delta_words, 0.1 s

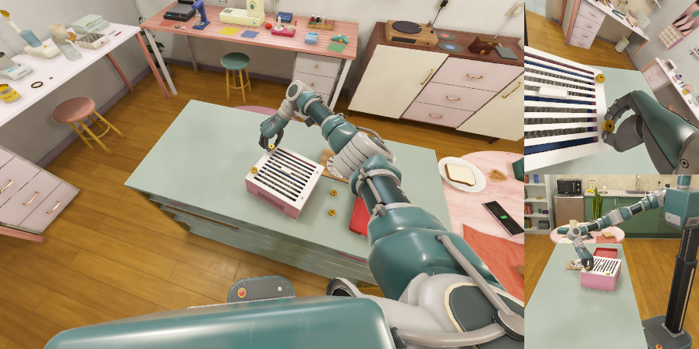R 36 589 500, -1 100 1, -90 -1 -43, 18, tips 15 27 124, 24 60 125, 6 62 126, -10 43 56, -22 42 50. Base. Head -5 58. Camera 729, 0 85 53, 100 0 0

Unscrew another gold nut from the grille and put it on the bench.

R right 0 tipaway 0 close 15t500509498i499496499m500494498r500500500l500500500 B500500500 E501499
